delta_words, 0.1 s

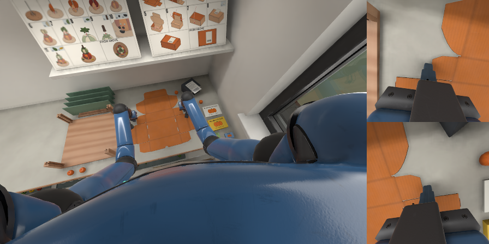R 10 802 511, -6 97 24, 97 0 23, 0. L -366 801 422, -6 97 24, 97 0 23, 0. Base. Camera 830, 0 89 45, 100 0 0

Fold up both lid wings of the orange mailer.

R left 9 up 7 away 30 tipaway 5 tipleft 2 open 1 L left 8 up 7 away 28 tipaway 2 ccw 1 B500500500
